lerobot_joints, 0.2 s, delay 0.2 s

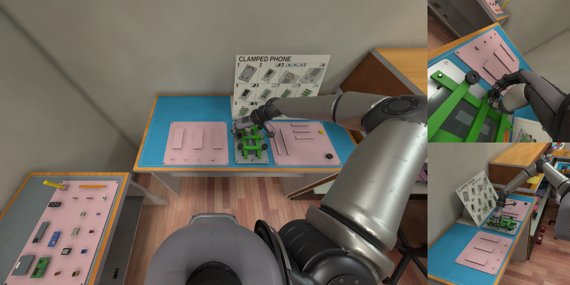R joints 120 40 30 95 -15 -35 -86, 487 -121 56, 0 -1 -100, 13 99 -1, 18, tips 13 24 104, 20 54 105, 5 55 105, -9 36 47. Torso joints 831. Base. Head 0 59. Camera 118 -2 603, 52 0 -86, 0 -100 0
{"j1.pos": 119.7, "j2.pos": 39.5, "j3.pos": 29.7, "j4.pos": 95.1, "j5.pos": -15.2, "j6.pos": -35.5, "j7.pos": -86.2, "grip.pos": 22, "thumb_x.pos": 12.6, "thumb_y.pos": 24.0, "thumb_z.pos": 104.1, "index_x.pos": 20.0, "index_y.pos": 54.0, "index_z.pos": 104.8, "middle_x.pos": 5.4, "middle_y.pos": 55.0, "middle_z.pos": 105.4, "ring_x.pos": -8.9, "ring_y.pos": 36.2, "ring_z.pos": 46.9, "t1.pos": 830.9, "forward.pos": 0.0, "left.pos": 0.0, "turn_left.pos": 0.0, "pan.pos": 0.1, "tilt.pos": 59.0}

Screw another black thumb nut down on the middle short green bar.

{"j1.pos": 134.9, "j2.pos": 21.3, "j3.pos": 11.3, "j4.pos": 118.5, "j5.pos": 10.7, "j6.pos": 14.9, "j7.pos": -46.0, "grip.pos": 4, "thumb_x.pos": 14.3, "thumb_y.pos": 39.9, "thumb_z.pos": 99.1, "index_x.pos": 19.1, "index_y.pos": 47.6, "index_z.pos": 103.1, "middle_x.pos": 4.9, "middle_y.pos": 47.2, "middle_z.pos": 102.3, "ring_x.pos": -8.8, "ring_y.pos": 35.9, "ring_z.pos": 47.3, "t1.pos": 830.6, "forward.pos": 0.1, "left.pos": 0.0, "turn_left.pos": 0.0, "pan.pos": 0.1, "tilt.pos": 59.0}
